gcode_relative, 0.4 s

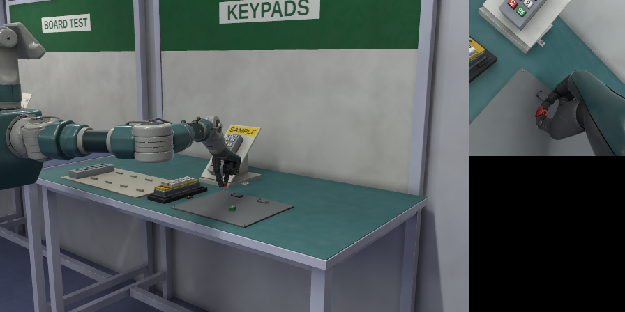R 576 -368 887, 0 0 -100, 100 10 0, 4, tips 15 32 124, 16 59 125, 6 44 65, -10 41 57, -21 41 52. Base. Camera -648 -1428 1300, 76 63 -20, 64 -77 0

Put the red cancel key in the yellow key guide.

G91 G1 X-38.4 Y66.5 Z15.6 A-0.3 B-0.1 C31.6 S0.0
M100 (middle) 0.0 1.0 0.0
M100 (ring) 0.3 1.7 -0.4
M100 (little) -0.4 0.9 -0.7
